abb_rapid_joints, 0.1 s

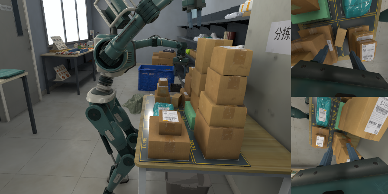R joints 137 26 -98 61 118 -111 -79, 488 -181 1337, 18 4 -98, 87 46 18, 44. L joints 101 44 -100 97 97 -87 -60, 486 210 989, 0 0 -100, -93 37 0, 68. Torso joints 398. Base. Camera 281 -1242 1307, -4 94 -34, 100 5 3
T_ROB_R: MoveAbsJ [136.8,25.6,-98.4,61.2,117.9,-110.7,-78.5], vmax, fine, tool0;
T_ROB_R: g_MoveTo 44.1;
T_ROB_L: MoveAbsJ [100.5,44.2,-99.9,96.6,96.9,-86.7,-60.3], vmax, fine, tool0;
T_ROB_L: g_MoveTo 68.1;
Set_torso [398.0];
Set_base [0.0,0.0,0.0];

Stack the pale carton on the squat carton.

T_ROB_R: MoveAbsJ [136.8,25.7,-98.4,61.3,117.9,-110.7,-78.5], vmax, fine, tool0;
T_ROB_L: MoveAbsJ [96.6,44.2,-101.0,96.5,94.1,-83.2,-59.8], vmax, fine, tool0;
Set_base [-0.1,0.0,0.0];
